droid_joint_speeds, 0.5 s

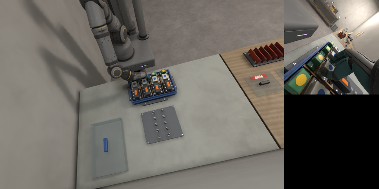R joints 25 13 16 140 56 52 -146, 307 88 71, 2 13 -99, -1 99 13, 24, tips 13 20 104, 18 57 105, 3 57 106. Torso joints 536. Base. Camera 781 102 773, -48 -6 -87, 19 97 -17

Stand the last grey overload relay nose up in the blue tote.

[0.03, -0.23, -0.03, -0.04, -0.07, 0.17, 0.23, 0.57, 0.000, -0.025, 0.002, 0.000, 0.020, 0.002, 0.000, 0.020, 0.002, 0.000, 0.000, 0.000, 0.000]
